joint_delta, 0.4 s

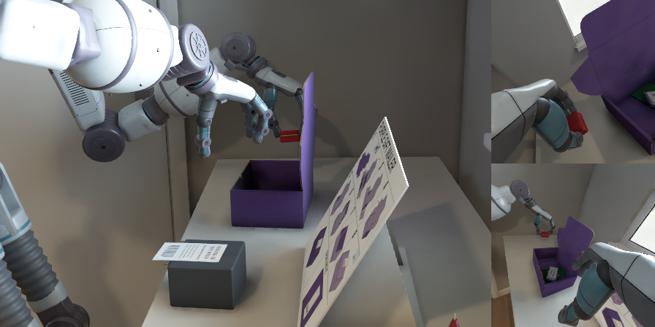R joints 94 70 -100 134 57 -33 43, 504 -124 219, -4 29 -96, 79 59 14, 93, tips 22 1 153, 30 115 155, 6 114 154. L joints 22 22 7 117 36 -82 -5, 630 311 136, 10 -11 -99, -97 23 -12, 45, tips 22 -25 153, 30 -91 154, 6 -91 154. Torso joints 534. Base. Camera 600 -1442 543, -5 96 -27, 100 4 -4

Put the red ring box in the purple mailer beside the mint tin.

R500500500500500500500501t500499500i500500500m500500500 L508511434551549448450485t501487498i500509498m500505499 B500500500
